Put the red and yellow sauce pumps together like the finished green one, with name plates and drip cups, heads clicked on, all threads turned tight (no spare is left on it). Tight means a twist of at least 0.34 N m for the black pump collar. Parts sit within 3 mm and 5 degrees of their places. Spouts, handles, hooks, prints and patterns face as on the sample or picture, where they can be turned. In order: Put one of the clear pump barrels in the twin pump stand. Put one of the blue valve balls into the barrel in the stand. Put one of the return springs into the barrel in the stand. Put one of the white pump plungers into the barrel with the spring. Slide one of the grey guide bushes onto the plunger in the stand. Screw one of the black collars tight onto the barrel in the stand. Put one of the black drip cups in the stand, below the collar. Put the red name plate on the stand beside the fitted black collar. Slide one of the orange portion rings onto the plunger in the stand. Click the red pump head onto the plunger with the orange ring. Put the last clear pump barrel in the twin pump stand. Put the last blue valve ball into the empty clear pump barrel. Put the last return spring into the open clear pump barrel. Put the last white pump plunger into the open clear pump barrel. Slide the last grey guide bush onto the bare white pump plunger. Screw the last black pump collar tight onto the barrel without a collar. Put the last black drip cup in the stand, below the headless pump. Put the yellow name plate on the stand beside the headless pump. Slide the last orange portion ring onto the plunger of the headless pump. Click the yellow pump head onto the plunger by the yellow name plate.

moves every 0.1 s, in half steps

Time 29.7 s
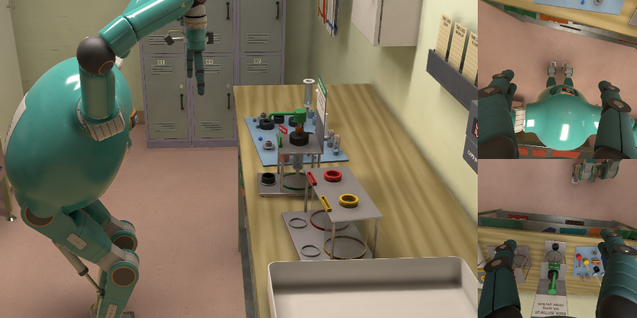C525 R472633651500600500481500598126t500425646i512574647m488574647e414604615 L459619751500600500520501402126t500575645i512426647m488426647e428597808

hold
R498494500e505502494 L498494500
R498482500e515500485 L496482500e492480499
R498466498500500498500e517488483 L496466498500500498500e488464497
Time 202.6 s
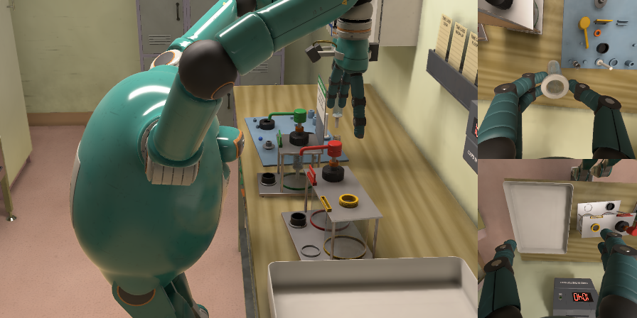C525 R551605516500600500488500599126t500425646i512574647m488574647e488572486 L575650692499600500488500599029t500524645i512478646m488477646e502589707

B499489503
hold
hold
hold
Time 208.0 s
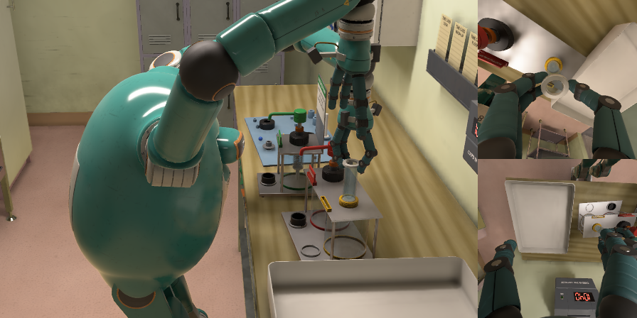C525 R551604514500600500487500599126t500425646i512574647m488574647e489572483 L566655569502600493560493420029t500524645i512478646m488477646e530596639

hold
L500518500
L500538500
L500552500
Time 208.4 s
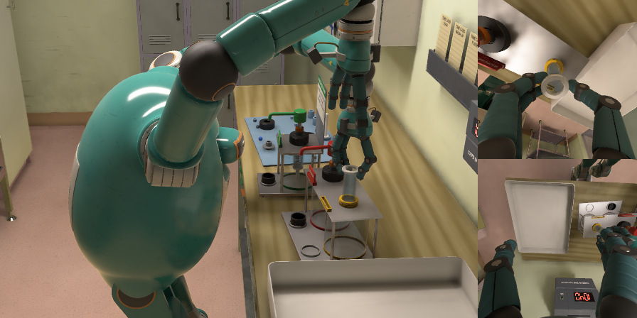C525 R551604514500600500487500599126t500425646i512574647m488574647e489572483 L566661569502600493560494421029t500524645i512478646m488477646e531598639

L500556500
L500554500
L500546500
L502534500
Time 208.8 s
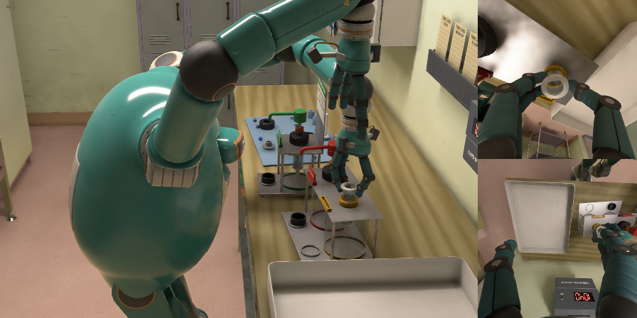C525 R551604514500600500487500599126t500425646i512574647m488574647e489572483 L566671569502600493560494420029t500524645i512478646m488477646e533604640

L500522500
L500512500
hold
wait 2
Lt500497499i500502499m500504499
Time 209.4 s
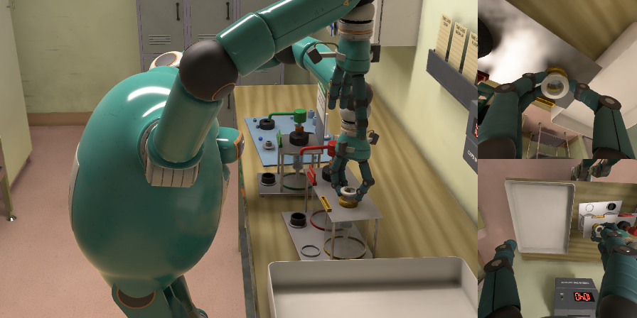C525 R551604514500600500487500599126t500425646i512574647m488574647e489572483 L566673569502600493560494421029t500524645i512478646m488477646e533605639

Lt500499500i500500501m500500501
Lt500501500i500498500m500498500
Lt500502500i500497500m500497500
Lt500503500i500495500m500495500
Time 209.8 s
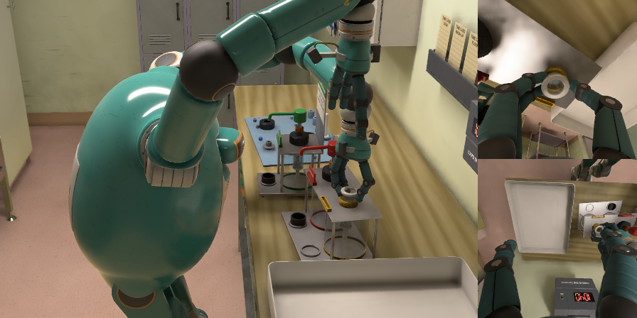C525 R551604514500600500487500599126t500425646i512574647m488574647e489572483 L566673569502600493560494421032t500526645i512477646m488476646e533605639

Lt500507500i500491501m500491501
Lt500507500i500489501m500490501
Li500488501m500489501
Lt500502500i500496500m500496500
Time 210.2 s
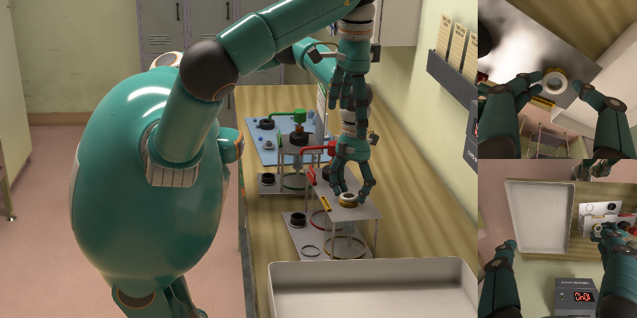C525 R551604515500600500487500599126t500425646i512574647m488574647e489572483 L566674569501600493560494420048t500533645i512468646m488467647e533605639

Lm500500499
Li500502500m500502500
hold
hold
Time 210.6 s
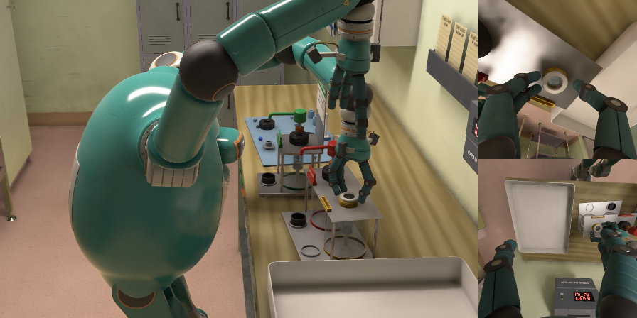C525 R551604514500600500487500599126t500425646i512574647m488574647e489572483 L566674569502600493560494420049t500533645i512467646m488467647e533605640

hold
hold
L500480500
L498456504t500496500i500504500m500504500
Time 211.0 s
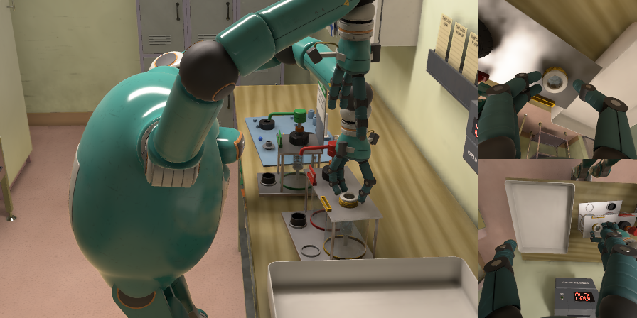C525 R551604514500600500487500599126t500425646i512574647m488574647e489572483 L566672569502600493560494420048t500533645i512468646m488468647e533605640

L491428515500502500500t500489500i500512500m500512500
L480412530500504500500t500489500m500512500
L470406555500506500500t500495500i500504500m500504500
L462412575502506500500t500496499i500503499m500503499
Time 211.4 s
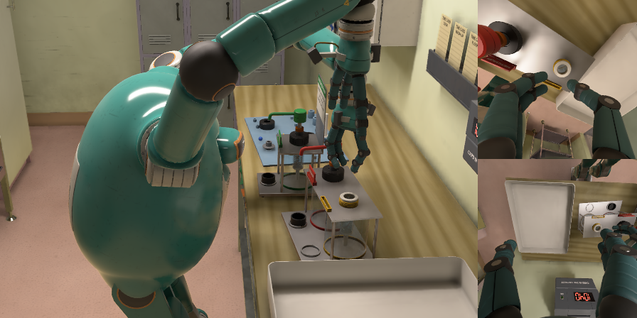C525 R551604514500600500487500599126t500425646i512574647m488574647e489572483 L562654576502600493558493419028t500523645i512478646m488478647e530595647

L458428594502504500500t500498500i500503500m500504500
L455444606502504502500t500499500i500502500m500503500e465460605
L457462616502506502500t500496499i500503499m500504499e461472608
L458476620502506502500t500498501i500502501m500501500
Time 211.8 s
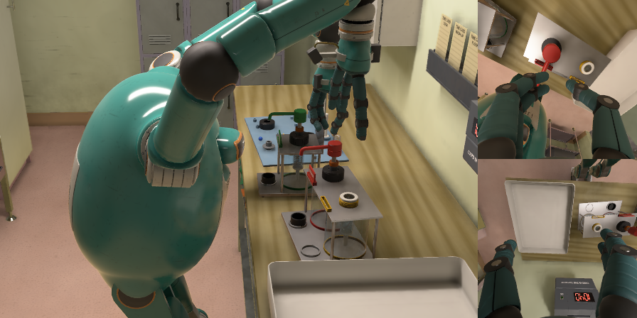C525 R551604514500600500487500599126t500425646i512574647m488574647e489573483 L553642598502600494555494417025t500522645i512479646m488480646e522586670

L460490622502504502500t500499500i500501500m500502500
L462498624502504502500t500496499i500503499m500504499
L464504623502506502500t500499500i500501500m500501500
L466508623t500500501m500499501e430518598
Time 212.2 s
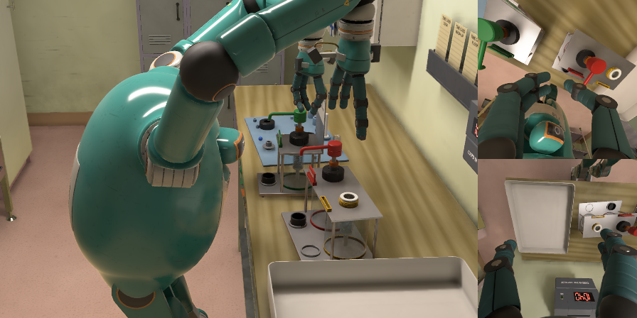C525 R551604514500600500487500599126t500425646i512574647m488574647e489573483 L544640624501600494552495415018t500518644i512482646m488483646e510588694

L466512625502504502500m500498501e419516591
L466516623504506500500
L468520623504506500500
L470520623
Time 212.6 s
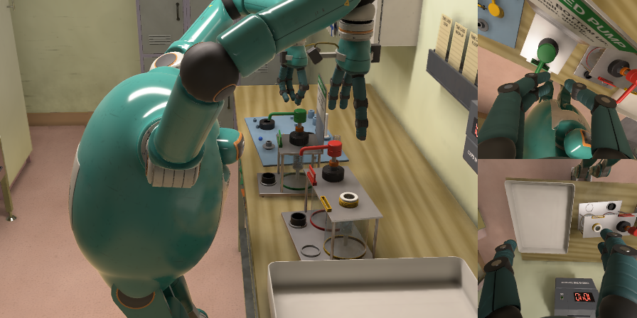C525 R551604514500600500487500599126t500425646i512574647m488574647e489573483 L537644652501600496549496413021t500520646i512481646m488481647e491593713

L472526621502504502500
L472532621502506502500
L474538619502506500500
L474546619504504500500
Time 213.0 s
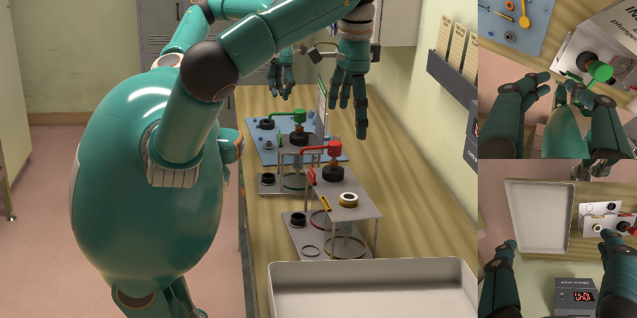C525 R551604514500600500487500599126t500425646i512574647m488574647e489573483 L530651678501600496545496411021t500520646i512481646m488481647e470601724

L475556612504504500500
L477564608502504500500
L476572602502506500500
L478578598502506500500
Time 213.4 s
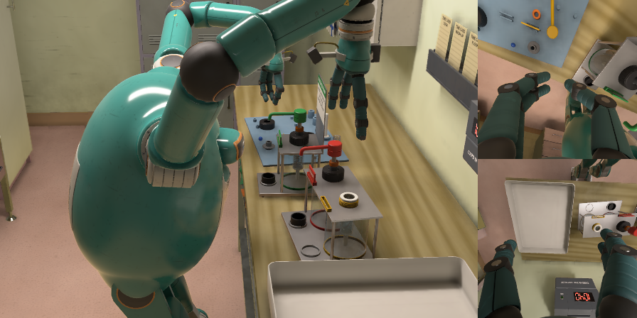C525 R551604514500600500487500599126t500425646i512574647m488574647e489573483 L524664702500600497542497409021t500520646i512481646m488481647e454605727

L480584594502504500500
L479588590502504500500
L479592586504506500500
L481594582
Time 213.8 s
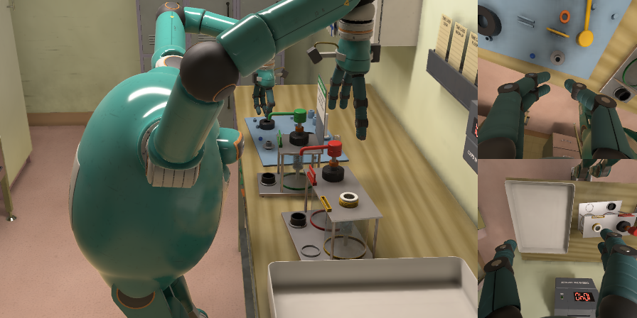C525 R551604514500600500487500599126t500425646i512574647m488574647e489573483 L520684721500600498539499408021t500520646i512481646m488481647e448607727

L484588570502504500500
L489578555502504498500
L493558535
L496538518502502500500
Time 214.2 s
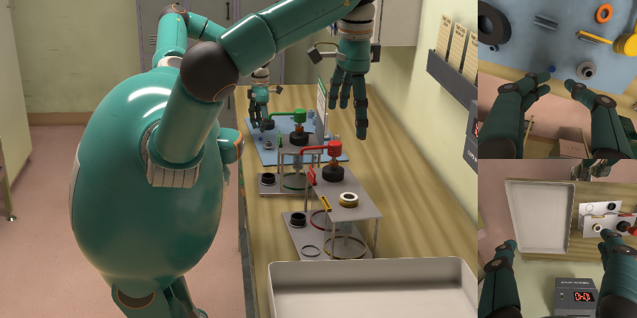C525 R551604515500600500487500599126t500425646i512574647m488574647e489573483 L516700734500600499537499407021t500520646i512481646m488481647e450608728

L499520508
L498510504
hold
hold
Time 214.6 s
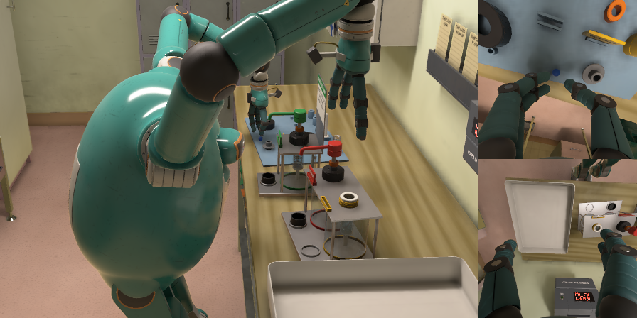C525 R551604514500600500487500599126t500425646i512574647m488574647e489573483 L516703735500600500536500407021t500520646i512481646m488481647e451609728

hold
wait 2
L500518502
L498534504t500495500i500504500m500505500
L498534504t500494500
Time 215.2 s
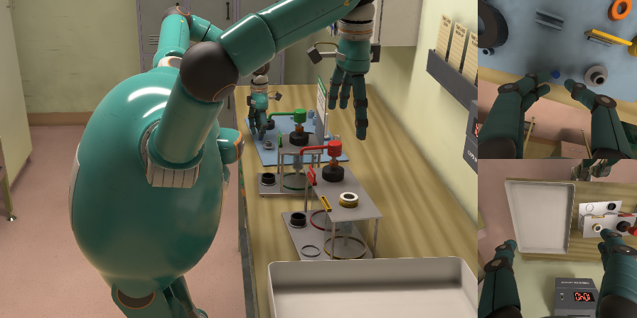C525 R551604514500600500487500599126t500425646i512574647m488574647e489573483 L516707735500600500536500407020t500519646i512482646m488482647e452610728

L500526502t500494500i500505500m500506500
L500514500t500494500i500505500m500506500
Lt500494500i500505500m500506500
L500500500t500499500i500499500m500506500
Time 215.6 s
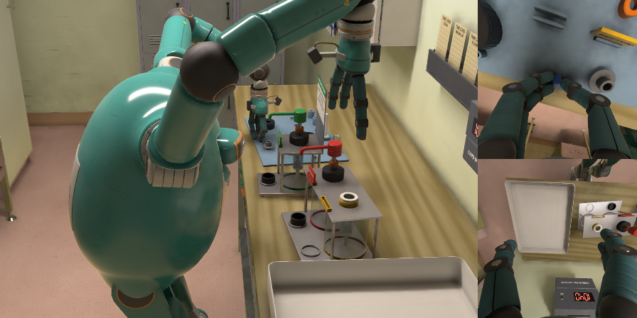C525 R551604514500600500487500599126t500425646i512574647m488574647e489573483 L516710736500600500536500407008t500512646i512486647m488489647e454611729

Li500500499m500506499
Lt500497499i500502499m500501499
Lt500493498i500505499m500502499
Lt500491497i500506499m500502499
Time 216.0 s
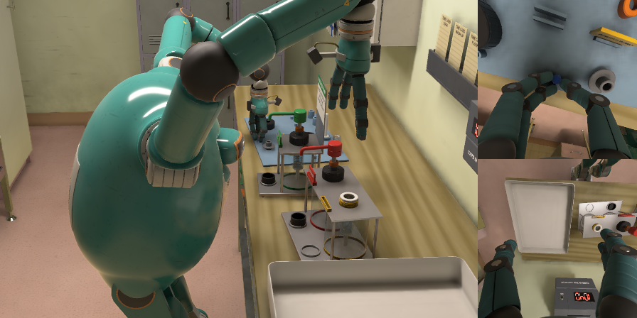C525 R551604514500600500487500599126t500425646i512574647m488574647e489573483 L516710736500600500536500407005t500511646i512485647m488493646e454611729

Lt500493497i500507498
L498498500t500495498m500502499
L498482500
L502462498
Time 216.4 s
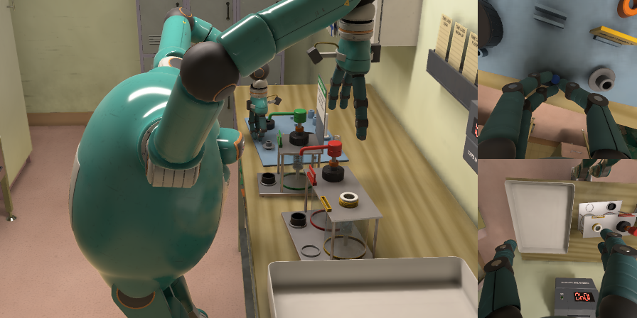C525 R551604515500600500487500599126t500425646i512574647m488574647e489573483 L516709736500600500536500407002t500509645i512485647m488495645e453610728

L503448488
L506438475
L511422459
L515408445
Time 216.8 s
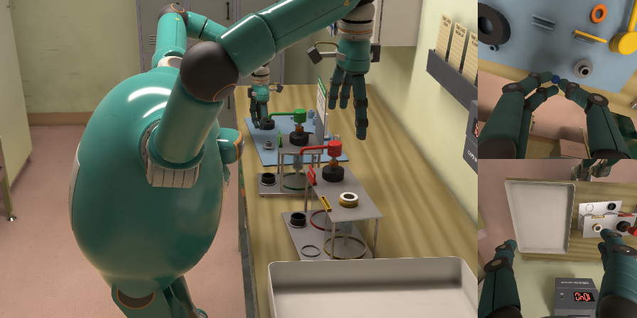C525 R551604514500600500487500599126t500425646i512574647m488574647e489573483 L517698732500600500536500407002t500510645i512485647m488495645e448607727

L518400432
L520400426
L520404422
L521408418
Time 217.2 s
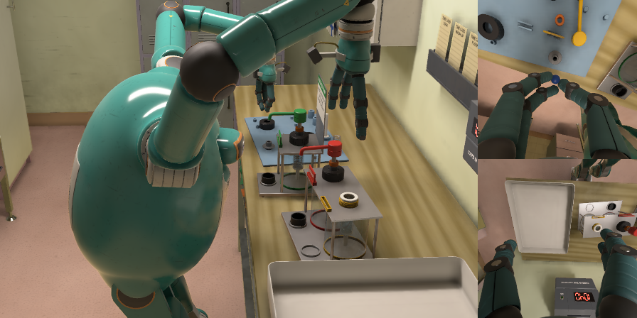C525 R551604514500600500487500599126t500425646i512574647m488574647e489573483 L522673715500600500536500407002t500510645i512485647m488495645e448606727

L525414412
L526422406
L528432399
L529440393i500509497e581486489
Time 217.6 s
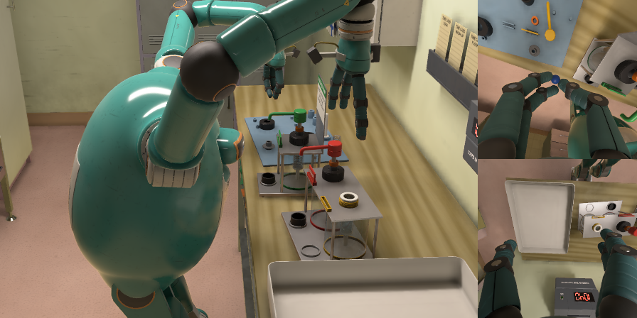C525 R551604514500600500487500599126t500425646i512574647m488574647e489573483 L527656695500600500536500407002t500510645i512485647m488495645e460605727

L531452387
L530460383
L532468381
L532474381
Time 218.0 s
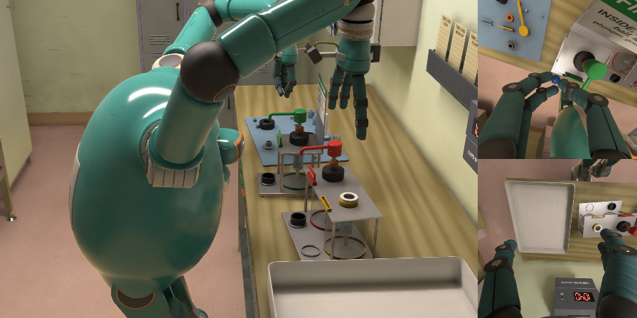C525 R551604514500600500487500599126t500425646i512574647m488574647e489573483 L534647670500600501536500407002t500510646i512485647m488495645e482601721

L532478381e602476441
L532478379498500500500e595476434
L532480379e592474420
L532480379498500500500e583476415
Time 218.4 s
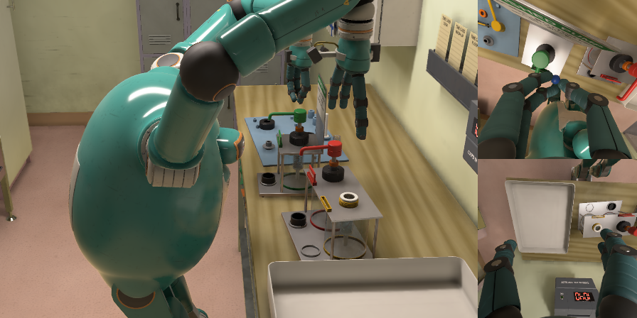C525 R551604514500600500487500599126t500425646i512574647m488574647e489573483 L542642643500600501536500407002t500510646i512485647m488495645e504595706

L532484379e577480407
L534484379e570482400
L534490379e560482395
L532498379
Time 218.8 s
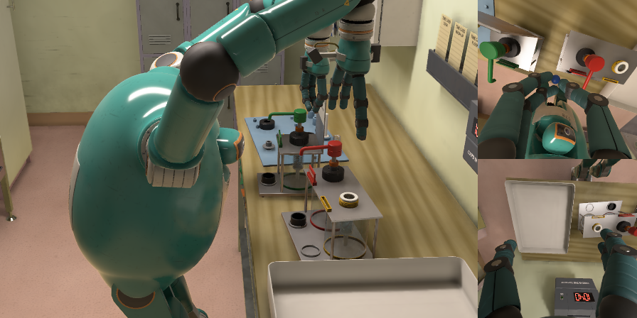C525 R551605514500600500487500599126t500425646i512574647m488574647e489573483 L549639617500600500536500407002t500510646i512485647m488495645e519591684

L532508379
L534524383
L533542387498500500500
L531558393
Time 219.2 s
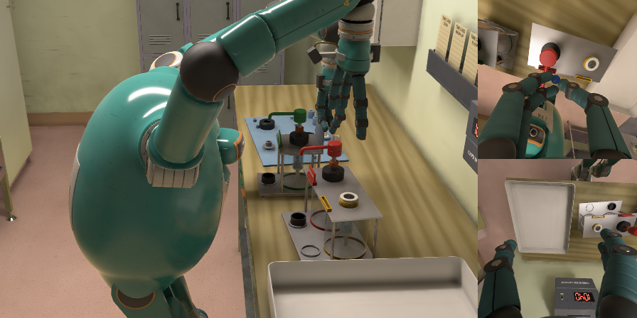C525 R551604514500600500487500599126t500425646i512574647m488574647e489573483 L556643591500600500536500407002t500510646i512485647m488495645e528593660

L530576405
L529584415
L522586432
L518580448t500497499
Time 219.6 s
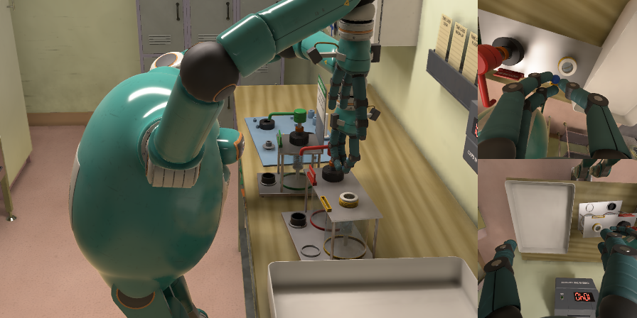C525 R551604514500600500487500599126t500425646i512574647m488574647e489573483 L562661573500600500536500407002t500510646i512485647m488495645e533603641

L511560469
L507540485
L503522494
L500510498
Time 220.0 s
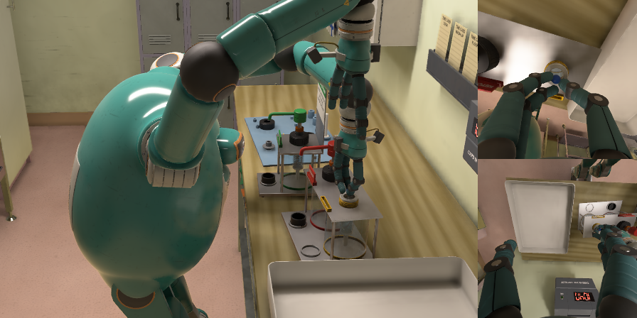C525 R551604515500600500487500599126t500425646i512574647m488574647e489573483 L564670568500600500536500407003t500510646i512486647m488495645e534609636

L500502500
hold
hold
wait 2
Lt500498499i500504498
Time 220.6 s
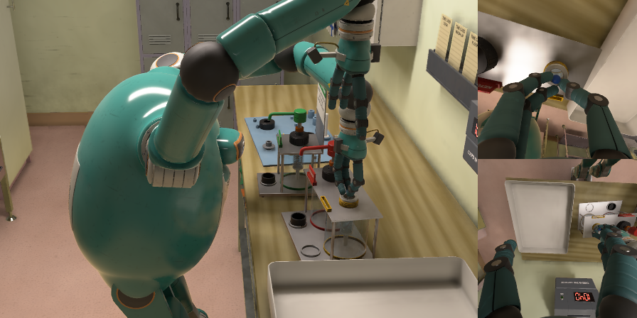C525 R551604514500600500487500599126t500425646i512574647m488574647e489573483 L564671568500600500536500407003t500510646i512486647m488495645e534609636

Lt500499500i500501500
Lt500502500i500498500m500498500
Lt500503500i500497500m500497500
Lt500504499i500496499m500495500
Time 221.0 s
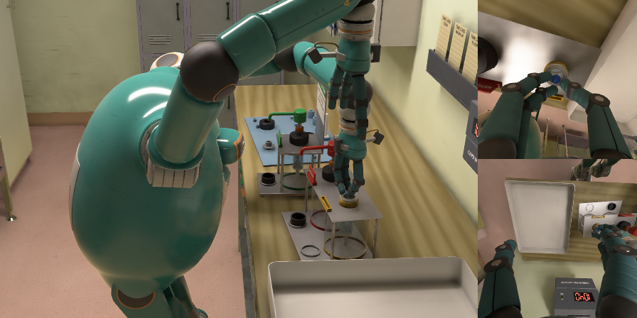C525 R551604514500600500487500599126t500425646i512574647m488574647e489573483 L564671568500600500536500407007t500513646i512483647m488494645e534609636

Lt500507500i500494500m500491501
Lt500506500i500497500m500491501
Lt500504500i500501500m500492501
Lm500495501
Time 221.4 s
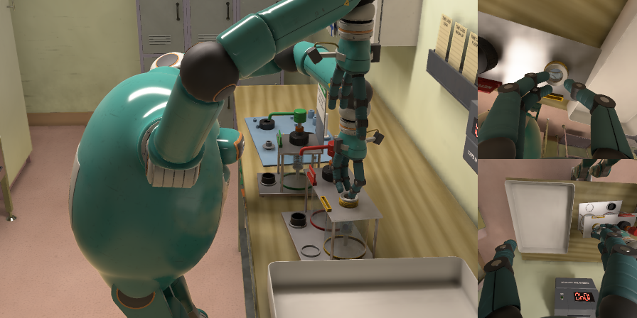C525 R551604514500600500487500599126t500425646i512574647m488574647e489573483 L564671568500600500536500407019t500519646i512481647m488484646e534609636

hold
hold
hold
L504486504
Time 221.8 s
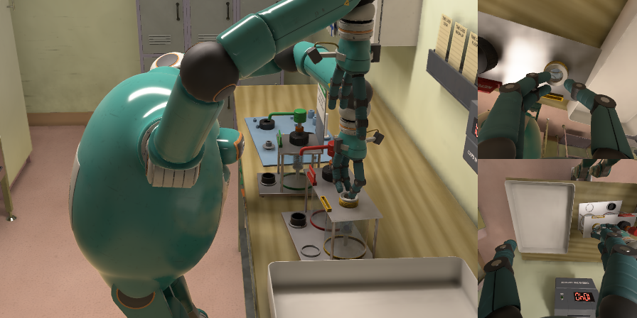C525 R551604514500600500487500599126t500425646i512574647m488574647e489573483 L564671568500600500536500407019t500519646i512482647m488483647e534609636

L509472509t500504500i500496500m500496500
L524458526t500507500i500493500m500493500
L540452545t500506500
L554446568
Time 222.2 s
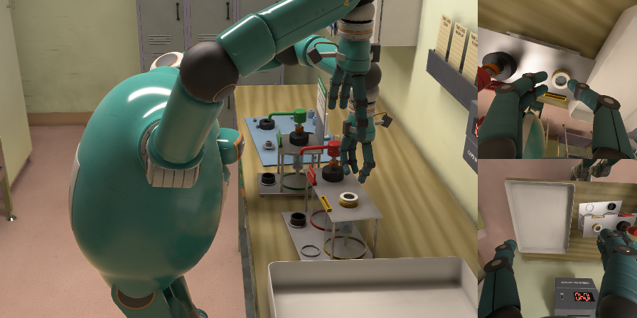C525 R551604514500600500487500599126t500425646i512574647m488574647e489573483 L571661575500600500536500407031t500525646i512476647m488477647e533606639

L561444587
L559452604
L551464612
L542480619
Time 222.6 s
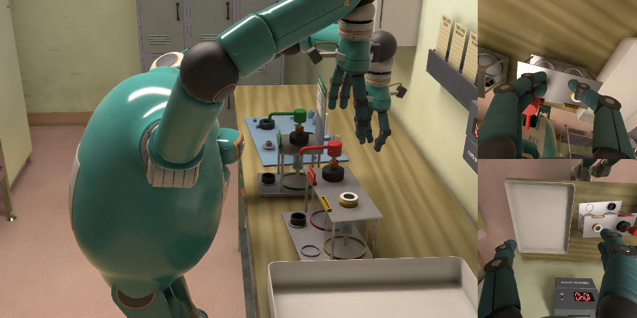C525 R551604514500600500487500599126t500425646i512574647m488574647e489573483 L582652598500600499536499407033t500525646i512475647m488476647e533602651

L532492624
L523504627e485498590
L515510627
L511516628
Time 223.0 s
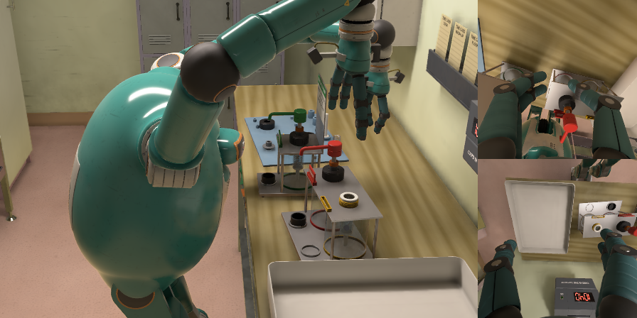C525 R551604514500600500487500599126t500425646i512574647m488574647e489573483 L587653626500600499536499407033t500525646i512475647m488476647e530602671

L509520628
L505524628502500500500
L502524626
L500528626
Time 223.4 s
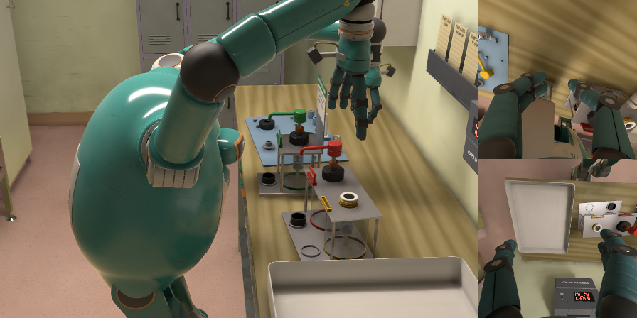C525 R551604514500600500487500599126t500425646i512574647m488574647e489573483 L587658654500600500536500407033t500525646i512475647m488476647e524606688

L498534625
L494540623
L492546619
L487554615e462520549
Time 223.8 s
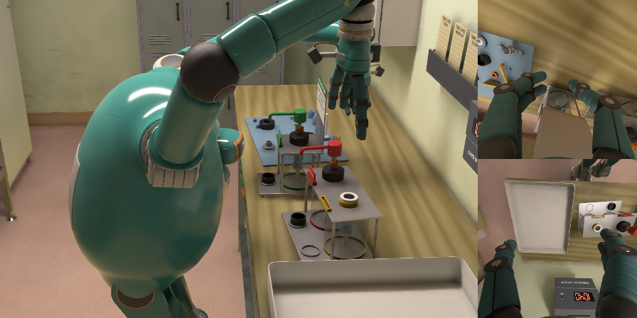C525 R551604514500600500487500599126t500425646i512574647m488574647e489573483 L586667680499600500536500407033t500525646i512475647m488476647e516611702

L485562612
L481568608
L478574602
L481568590
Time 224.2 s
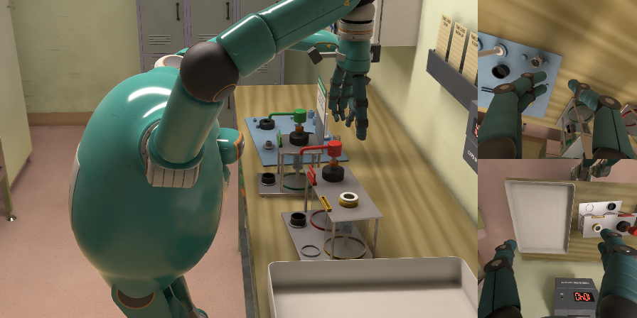C525 R551604515500600500487500599126t500425646i512574647m488574647e489573483 L581682703499600500536500407033t500525646i512475647m488476647e508617711

L484560572
L486546549
L491532531
L497518514
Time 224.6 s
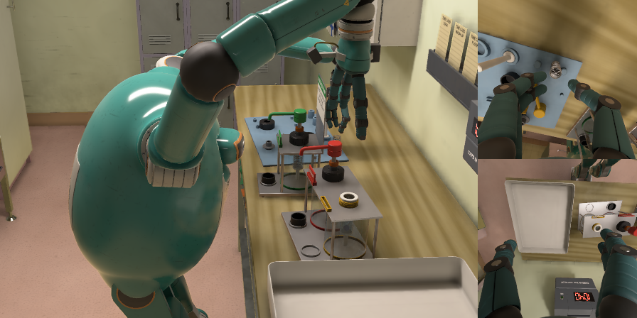C525 R551604514500600500487500599126t500425646i512574647m488574647e489573483 L579691713499600500536500407033t500525646i512475647m488476647e505622714

L499508506
hold
L500500500
hold
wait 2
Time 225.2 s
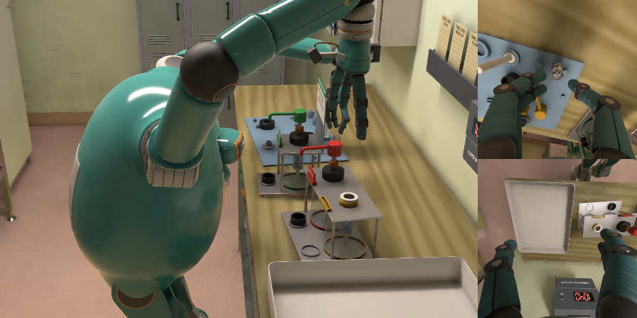C525 R551604514500600500487500599126t500425646i512574647m488574647e489573483 L578692713499600500536500407033t500525646i512475647m488476647e505623714

L504512498500500498500
L506526498
L504536500
L502536502t500495500i500505500m500504500
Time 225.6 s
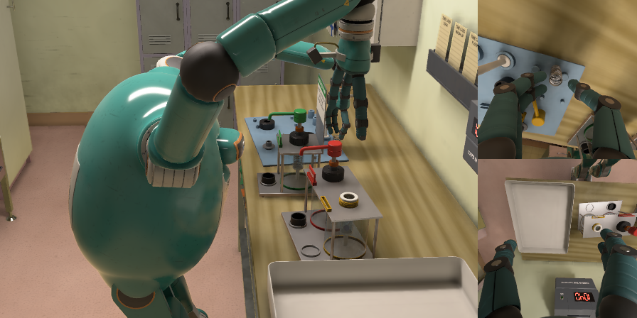C525 R551604514500600500487500599126t500425646i512574647m488574647e489573483 L579698713500600500536500407033t500525646i512475647m488476647e506625714

L502528500t500494500i500506500m500505500
L500520500
L500510500t500494500i500506500m500505500
Lt500494500i500506500m500505500
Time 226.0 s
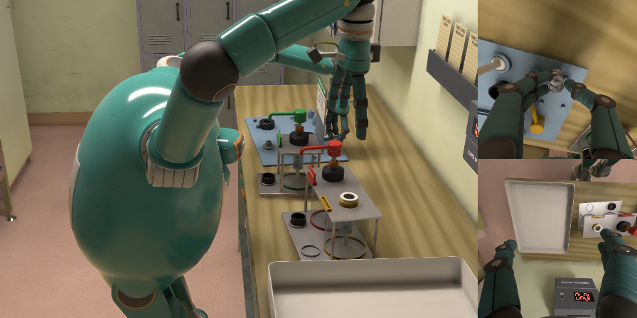C525 R551604514500600500487500599126t500425646i512574647m488574647e489573483 L579701713500600500536500407019t500518646i512482647m488481647e506627714

Lt500494500i500506500m500505500
Lt500498500i500501500m500501500
Lt500496498i500503498m500503499
Lt500492496i500506497m500505498
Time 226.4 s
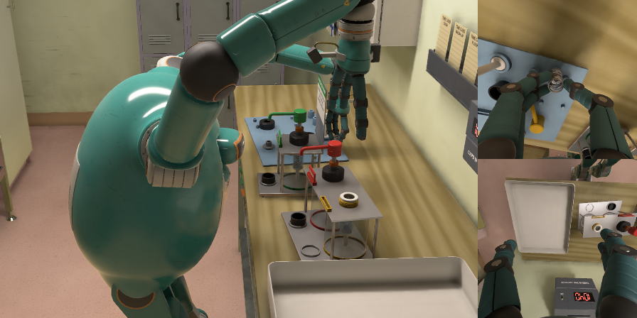C525 R551604514500600500487500599126t500425646i512574647m488574647e489573483 L579701713500600500536500407017t500517646i512483647m488483647e506627714

Lt500490496i500508497m500507498
Lm500507497
L500496500
L500480500
